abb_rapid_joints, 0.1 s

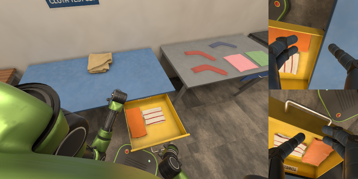R joints -60 -46 134 134 80 96, 229 -145 832, 16 11 -98, -88 47 -9, 32, tips 0 -24 145, 12 25 146, -12 25 146. L joints -2 -13 128 -29 -80 -141, 424 270 900, 6 6 -100, 75 65 9, 59, tips 0 38 146, 12 -38 147, -12 -37 147. Torso joints 638. Base. Head 20 55. Camera 99 24 1633, 54 20 -82, 34 -94 0
T_ROB_R: MoveAbsJ [-60.0,-45.7,134.2,134.1,80.1,96.3], vmax, fine, tool0;
T_ROB_R: g_MoveTo 32.4;
T_ROB_R: Set_thumb [0.0,-24.4,144.7];
T_ROB_R: Set_index [11.5,24.7,146.4];
T_ROB_R: Set_middle [-11.5,25.4,146.1];
T_ROB_L: MoveAbsJ [-2.0,-13.4,128.4,-29.2,-80.2,-141.3], vmax, fine, tool0;
T_ROB_L: g_MoveTo 58.8;
T_ROB_L: Set_thumb [0.0,38.4,145.6];
T_ROB_L: Set_index [11.5,-37.6,146.8];
T_ROB_L: Set_middle [-11.5,-37.4,146.7];
Set_torso [637.9];
Set_base [0.0,0.0,0.0];
Set_head [20.0,54.9];

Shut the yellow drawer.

T_ROB_R: MoveAbsJ [-59.4,-46.3,133.7,134.7,83.1,100.3], vmax, fine, tool0;
T_ROB_R: g_MoveTo 29.2;
T_ROB_R: Set_thumb [0.0,-24.4,145.7];
T_ROB_R: Set_index [11.5,23.7,146.4];
T_ROB_R: Set_middle [-11.5,23.4,147.1];
T_ROB_L: MoveAbsJ [2.4,-12.7,129.9,-27.0,-80.9,-145.2], vmax, fine, tool0;
T_ROB_L: g_MoveTo 63.3;
T_ROB_L: Set_thumb [0.0,41.4,145.6];
T_ROB_L: Set_index [11.5,-39.2,146.8];
T_ROB_L: Set_middle [-11.5,-40.4,146.7];
Set_base [-0.1,-0.1,0.0];
